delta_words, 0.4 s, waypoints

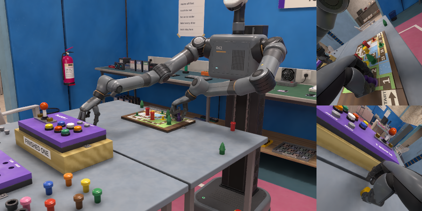R -341 458 1411, 0 100 -1, -84 0 -55, 31, tips 17 23 124, 26 71 124, 6 71 125, -13 40 66. L 116 472 1577, -3 100 1, 94 3 -33, 14, tips 16 -32 124, 25 -62 124, 6 -61 124, -14 -43 56. Base. Camera 511, 0 25 97, 100 0 0

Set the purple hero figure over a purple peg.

R left 2 down 1 away 2 tipaway 0 open 1t500500500i500501501m500499500r500500500 L down 1 tipright 1 close 14t502490497i500506498m500505499r500500500 B500500500
